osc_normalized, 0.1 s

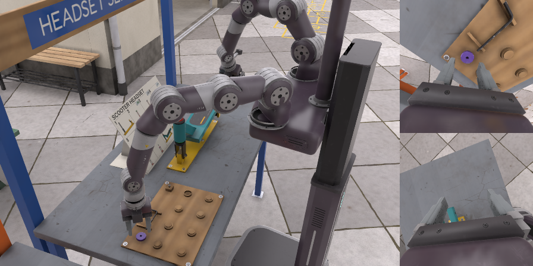R 451 -374 212, 2 -54 -84, -100 -2 0, 94. L 358 531 52, 0 0 -100, -72 -69 0, 52. Base. Camera -263 1145 1008, 43 -71 -55, -86 -51 -1

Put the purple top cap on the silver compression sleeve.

[0.000, 0.000, 0.000, 0.000, 0.000, 0.000, -1.00, 0.005, -0.012, -0.043, 0.000, 0.000, 0.000, -0.11, 0.000, 0.000, 0.000]
